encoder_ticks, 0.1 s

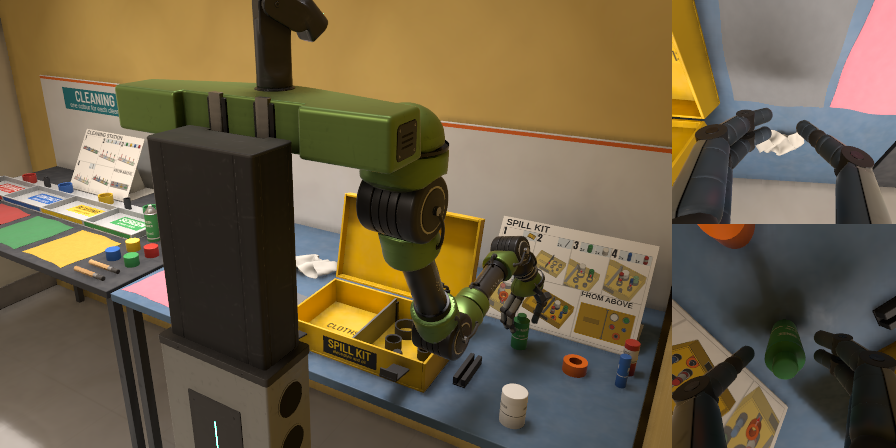R joints 5 22 85 -18 -71 -153, 652 -306 897, 0 0 -100, -85 53 0, 65, tips 0 -42 145, 12 41 146, -12 41 146. L joints 23 14 123 -34 -107 -128, 480 444 1042, 18 0 -98, 0 100 0, 26, tips 0 22 146, 12 -21 147, -12 -21 147. Torso joints 653. Base. Camera -759 -637 1736, 78 51 -38, 54 -84 -1
2110,2293,3017,1847,1244,307,65,0,-42,145,12,41,146,-12,41,146,2310,2204,3447,1657,833,589,26,0,22,146,12,-21,147,-12,-21,147,653,0,0,2048

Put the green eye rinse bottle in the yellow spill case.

2110,2291,3015,1847,1249,308,66,0,-42,145,12,41,147,-12,41,147,2310,2204,3447,1657,833,590,27,0,22,146,12,-21,147,-12,-21,147,653,0,0,2048
